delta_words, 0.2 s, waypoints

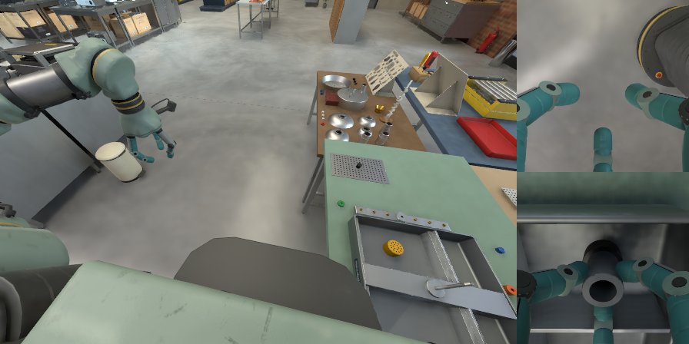R 613 599 -95, 0 100 0, -67 0 -74, 25, tips 0 -21 145, 18 10 146, -17 10 145. L -301 372 378, 0 100 0, 98 0 -20, 46, tips 0 31 147, 27 -16 147, -27 -15 147. Base. Camera 661, 0 78 63, 100 0 0

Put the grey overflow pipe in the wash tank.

R left 1 down 10 near 1 tipaway 0 close 14t500526486i466479473m534485476 L left 1 close 1t500500500i500500499m500500499 B500500500
